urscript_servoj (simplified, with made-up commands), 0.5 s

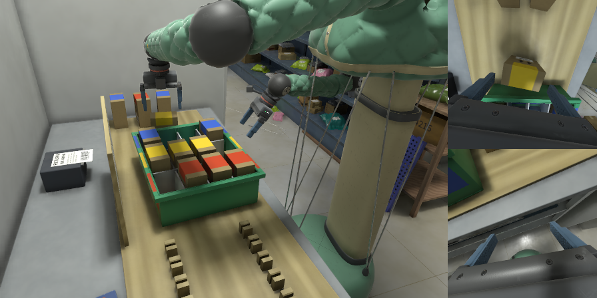R joints -32 11 -27 135 -22 -71 29, 382 -98 37, 57 0 -82, 0 -100 0, 110. L joints 77 22 -100 99 75 -78 -9, 703 -59 162, 0 0 -100, -100 -2 0, 109. Torso joints 863. Base. Camera 681 1011 597, -16 -85 -50, -98 17 2
right: servoj([-0.5504, 0.1925, -0.4710, 2.3573, -0.3805, -1.2356, 0.4975])
right: rq_move(0)
left: servoj([1.3446, 0.3837, -1.7425, 1.7212, 1.3140, -1.3530, -0.1638])
left: rq_move(3)
set_torso([0.863])
set_base([0.000, 0.000, 0.0000])

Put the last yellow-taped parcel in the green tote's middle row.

left: servoj([1.3154, 0.3775, -1.7541, 1.6962, 1.2876, -1.3312, -0.1726])
set_base([0.000, 0.000, 0.0005])
